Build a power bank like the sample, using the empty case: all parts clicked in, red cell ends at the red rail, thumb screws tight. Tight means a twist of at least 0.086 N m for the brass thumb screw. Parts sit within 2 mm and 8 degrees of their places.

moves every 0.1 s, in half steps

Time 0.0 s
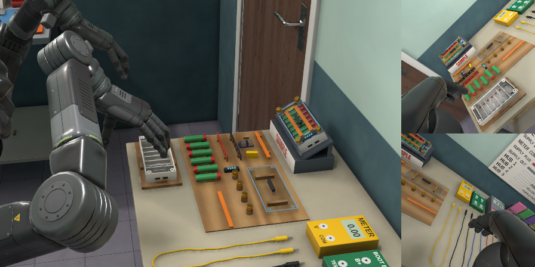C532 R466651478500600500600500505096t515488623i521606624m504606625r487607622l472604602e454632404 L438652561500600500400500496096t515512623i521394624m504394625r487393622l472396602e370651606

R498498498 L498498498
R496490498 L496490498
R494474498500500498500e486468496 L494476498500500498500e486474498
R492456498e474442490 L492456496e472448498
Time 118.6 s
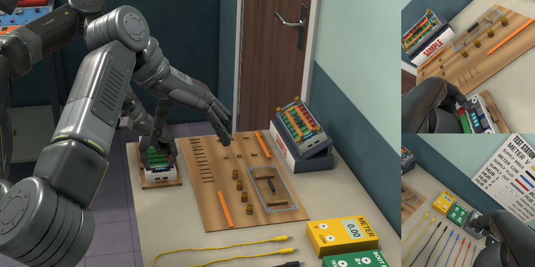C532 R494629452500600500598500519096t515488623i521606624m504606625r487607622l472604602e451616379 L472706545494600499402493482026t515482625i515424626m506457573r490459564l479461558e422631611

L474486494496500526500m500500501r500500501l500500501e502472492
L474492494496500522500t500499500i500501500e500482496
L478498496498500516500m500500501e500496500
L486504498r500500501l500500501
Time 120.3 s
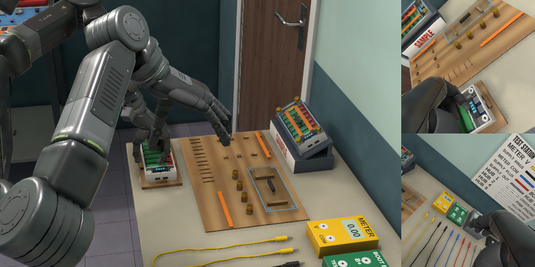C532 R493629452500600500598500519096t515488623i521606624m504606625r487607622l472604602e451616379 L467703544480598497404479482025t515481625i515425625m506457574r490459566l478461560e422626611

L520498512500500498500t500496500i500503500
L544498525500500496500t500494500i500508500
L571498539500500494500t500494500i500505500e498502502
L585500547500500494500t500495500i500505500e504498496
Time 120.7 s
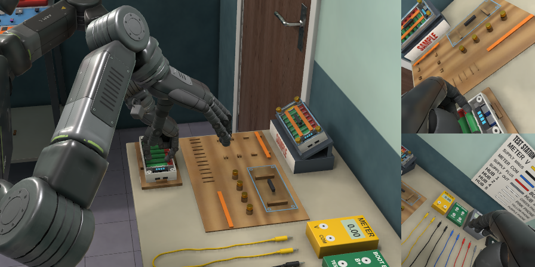C532 R493629452500600500598500519096t515488623i521606624m504606625r487607622l472604602e451616379 L475703548481598497403481482017t515476625i515431625m506457574r490459566l478461560e422627611

L597500551502500492500t500495500i500505500
L597498553502500490500t501490497i501511497r500500499l501500499
L597500553502500490500t500498500i500502500r500501500l501500500
L595500553502500490500t500491498i501509498r500500499l500500499e522512486
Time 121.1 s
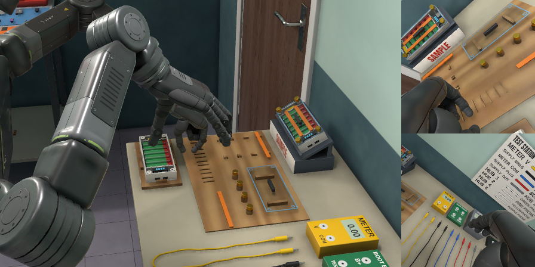C532 R494629452500600500598500519096t515488623i521606624m504606625r487607622l472604602e451616379 L492703557486599498403485482005t516468623i516439624m506457574r490459565l479461559e424628610

L599498553502500490500t502481493i503518493m500500497r500500497l500500498e528508480
L597498553502500490500t500503501i500497501m500499501r500500501l500500501e530510478
L599498553500500490500l500500501e534516474
L595500551500500492500i498489503m500500502e536516471
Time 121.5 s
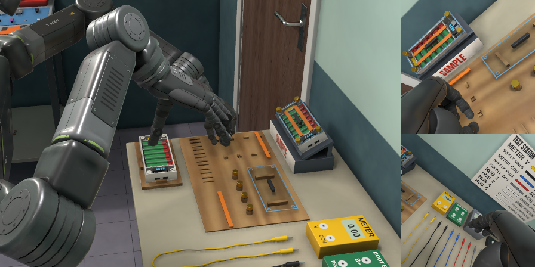C532 R494629452500600500598500519096t515488623i521606624m504606625r487607622l472604602e451616379 L514703568491600499402491482004t516466624i516439625m506456574r490460566l479461559e430630606

L597498551502500490500
L595500551502500490500
L597506551502498490500
L589512549502498490500
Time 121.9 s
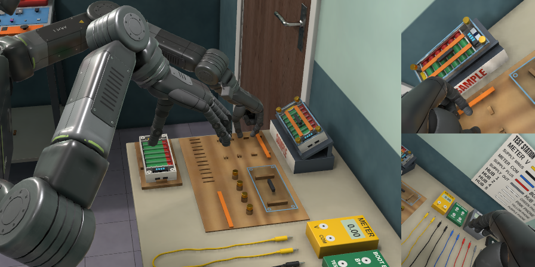C532 R494629452500600500598500519096t515488623i521606624m504606625r487607622l472604602e451616379 L531703577496600499402496482009t515470625i515436625m506456575r490460566l479461559e438635598

L564524535
L536532521
L514524506
hold
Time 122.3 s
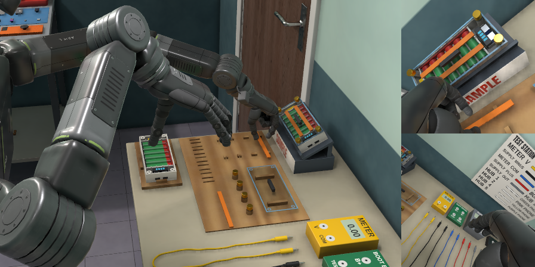C532 R494629452500600500598500519096t515488623i521606624m504606625r487607622l472604602e451616379 L543709583499600500402499482009t515470625i515436625m506456575r490460566l479461559e443642592

L498498500500500498500
hold
hold
L498510500
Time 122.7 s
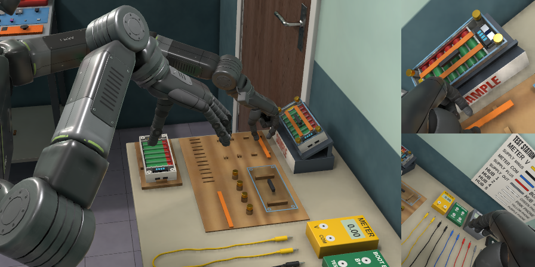C532 R493629452500600500598500519096t515488623i521606624m504606625r487607622l472604602e451616379 L543709583500600500402500482009t515470625i515436625m506456575r490460566l479461559e443642592

L498520500
L496526498
L498520498500500498500
L498514500
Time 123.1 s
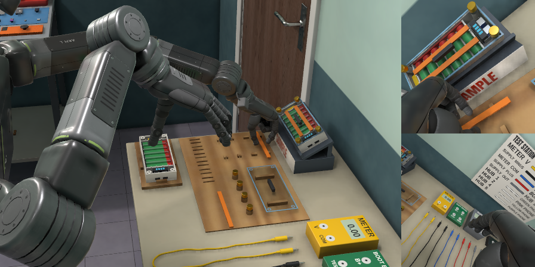C532 R494629452500600500598500519096t515488623i521606624m504606625r487607622l472604602e451616379 L543713583500600500402500482009t515470625i515436625m506456575r490460566l479461559e443645591

L498508500
hold
hold
hold
Lt500493500i501504501
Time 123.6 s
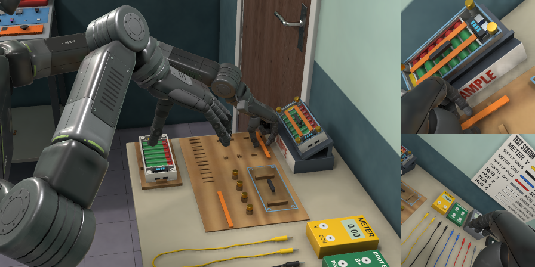C532 R493629452500600500598500519096t515488623i521606624m504606625r487607622l472604602e451616379 L543715583500600500402500482009t515470625i515436625m506456574r490460566l479461559e443645591

hold
Li501506500
Lt501492497i501509497r500500499
Lt502481493i503520492m500500497r500500497l500500498
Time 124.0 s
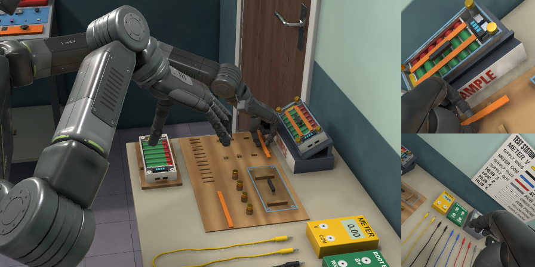C532 R494629452500600500598500519096t515488623i521606624m504606625r487607622l472604602e451616379 L543715583501600500402501482000t515463624i516441626m506457574r490460566l479461559e443645591

Lt501487496i502513496l501500497
Lt502482493i503517493m500500497r500500497
Lt502477490i504522490m500500497r500500497l501499498
L498496500t502480492i503519492m500500497l500500498e504494496
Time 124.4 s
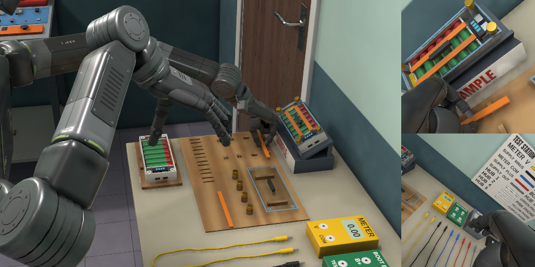C532 R493629452500600500598500519096t515488623i521606624m504606625r487607622l472604602e451616379 L543715583500600500402500482000t515462624i516443625m506456570r491460562l479460556e443645591

L498494500t502483493i503517493m500500497r500500497l500500498
L498484500t502485494i502515494m500500497l500500498
L498470500t503487495i500514494m500500497r500500497l500499498
L486452498t503487496i501513495m500500497l500499498
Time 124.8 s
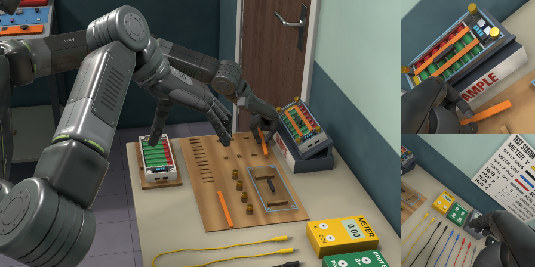C532 R494629452500600500598500519096t515488623i521606624m504606625r487607622l472604602e451616379 L543712583500600500402501482000t514462624i516443625m507456566r491460559l479460554e443643592

L462442491m500500497r499499498l500499498
L432446485t503486495m500499498
L402464477t503486495m500499498l500499499e437450565
L384484470t503487496i502512496r500499499e429460565
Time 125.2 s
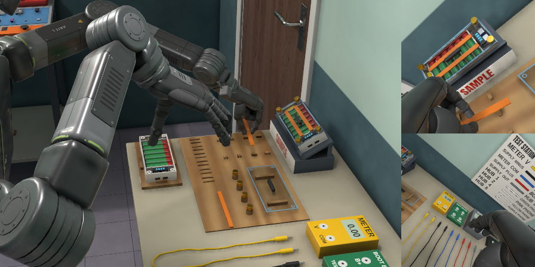C532 R493629452500600500598500519096t515488623i521606624m504606625r487607622l472604602e451616379 L529703580501600500402501482000t515462624i516443625m507455563r490459557l478458552e435634601

L374496468e429472559
L374500468e427486555
L376500468t502489496i502511496r500498499e431492547
L374502468t501491497i501509497e431500543
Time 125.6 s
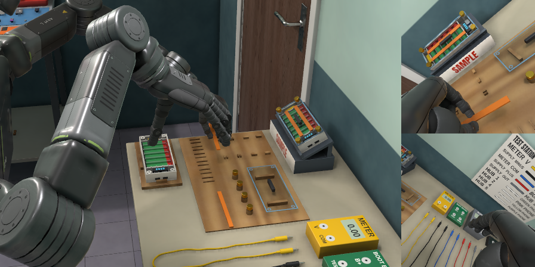C532 R493629452500600500598500519096t515488623i521606624m504606625r487607622l472604602e451616379 L505703574501600500402502481000t516462624i516442625m507455563r490457556l478458551e421630613

L374500468t501493497i501508497e431502539
L376500468t501493498e436506533
L376502468i501507498e438508529
L392510470t502488496i502511496m500500501r500500501
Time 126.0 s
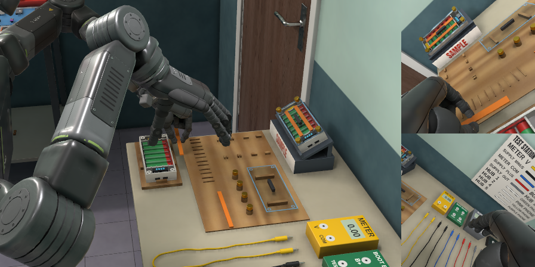C532 R493629452500600500598500519096t515488623i521606624m504606625r487607622l472604602e451616379 L485703568502600500402502482000t515463624i516442625m507455563r490457556l478458551e408631620

L420520479t502484495i502514495
L454520487t502486495i502513495
L478512496m500500499r500500499
Lt502489496i502512496
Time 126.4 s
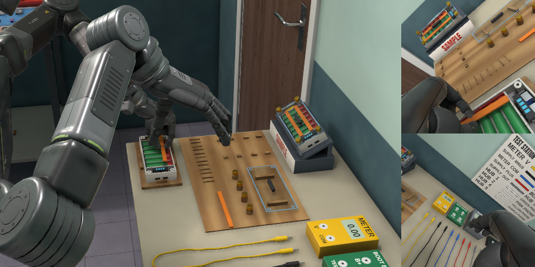C532 R493629452500600500598500519096t515488623i521606624m504606625r487607622l472604602e451616379 L474706566501600500402501482000t516462624i516442625m507455563r490457556l478458551e403634622

L498500500i501511496
Lt501490497
Li502510497
L498502498498500496500
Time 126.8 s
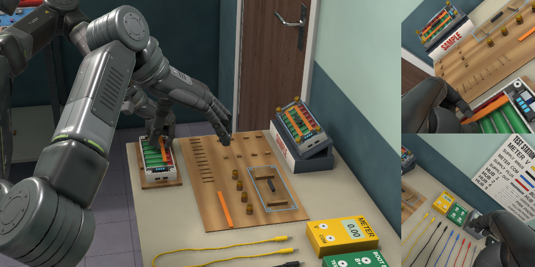C532 R493629452500600500598500519096t515488623i521606624m504606625r487607622l472604602e451616379 L474706566501600500402501482000t516462624i516442625m507455563r490457556l478458551e403634622

L496506498494500494500
L494508498494500494500t501491497i501509497
L496506500t501493498i501508498
L498504500t501494498i501507498m500500501r499500500
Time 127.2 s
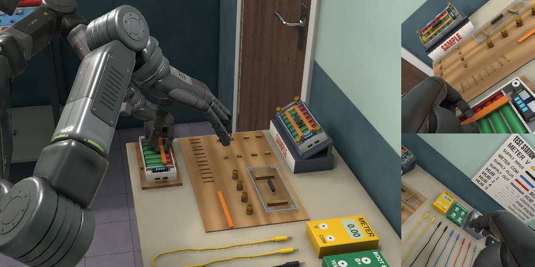C532 R493629452500600500598500519096t515488623i521606624m504606625r487607622l472604602e451616379 L473708565504600497402503482000t515462624i516442626m507455563r490457556l478458551e401636622

L500504500t501495498i501506498r500500501
Lt500496499i500505498m500500503r500501502l500501502
Lt501497499i500504499m500501503r500501503
Lt501493498i501507498l501501502
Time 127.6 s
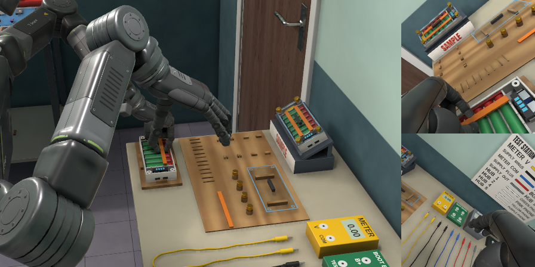C532 R493629452500600500598500519096t515488623i521606624m504606625r487607622l472604602e451616379 L473708565504600497402503482000t515463624i516442626m507456565r490458558l478459553e401636622

Lt502490497i502510497m499500500r499500500l501500500
Lt501491497m500499498r500499498l500499499
Lt500495499i500505499m500500499r500500499l500500499
L498498500t500501500i499500500m500501501r500500501l500500501
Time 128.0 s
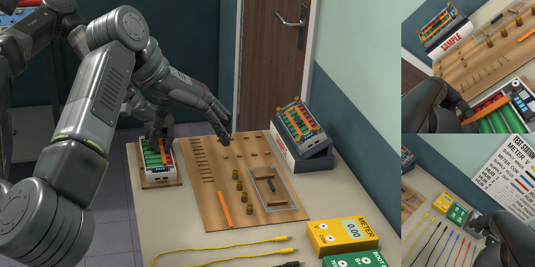C532 R493629452500600500598500519096t515488623i521606624m504606625r487607622l472604602e451616379 L473708565504600497402503482000t515463624i516441626m507456565r490458558l478459552e401636622

Li500499500
Lt500502500i500498500m500500501
L498494500t500503500i500498500
L498492500t500504500i500497499
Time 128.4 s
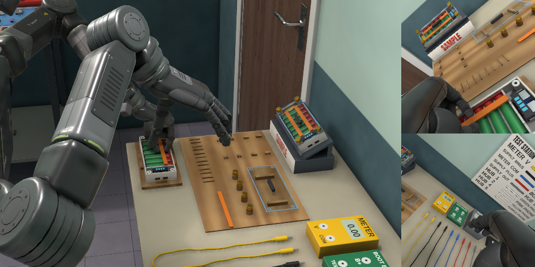C532 R493629452500600500598500519096t515488623i521606624m504606625r487607622l472604602e451616379 L473708565504600497402503482003t515465624i516439626m507456566r490458559l478459554e401636622

L504488500502500502500m500500501r500501501l500501500
L514488500506500506500t500502500i500499500m500500502r500500502l501502503
L518488498506500506500m500499504r500500502
L512492498m500499504r500500502l501501504
